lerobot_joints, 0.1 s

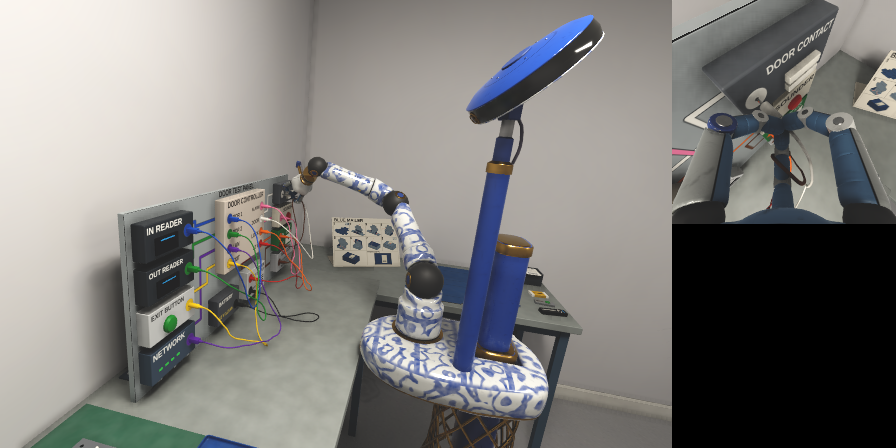R joints 71 58 98 72 76 -72 -6, 633 -394 399, 57 -58 -59, -82 -40 -40, 0, tips 0 -8 131, 8 1 135, -8 2 134. Torso joints 577. Base. Camera 137 1055 663, 19 -95 -24, -97 -22 8
{"j1.pos": 71.5, "j2.pos": 58.1, "j3.pos": 98.5, "j4.pos": 72.3, "j5.pos": 76.3, "j6.pos": -72.4, "j7.pos": -6.5, "grip.pos": 0, "thumb_x.pos": 0.0, "thumb_y.pos": -7.8, "thumb_z.pos": 130.7, "index_x.pos": 8.2, "index_y.pos": 1.2, "index_z.pos": 134.6, "middle_x.pos": -8.2, "middle_y.pos": 1.5, "middle_z.pos": 134.5, "t1.pos": 576.7, "forward.pos": 0.0, "left.pos": 0.0, "turn_left.pos": 0.0}

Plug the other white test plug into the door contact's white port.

{"j1.pos": 70.8, "j2.pos": 58.3, "j3.pos": 98.0, "j4.pos": 71.6, "j5.pos": 76.2, "j6.pos": -72.2, "j7.pos": -6.6, "grip.pos": 9, "thumb_x.pos": 0.0, "thumb_y.pos": 5.0, "thumb_z.pos": 120.6, "index_x.pos": -17.8, "index_y.pos": -9.9, "index_z.pos": 109.5, "middle_x.pos": 16.7, "middle_y.pos": -9.7, "middle_z.pos": 110.1, "t1.pos": 576.8, "forward.pos": 0.0, "left.pos": 0.0, "turn_left.pos": 0.0}
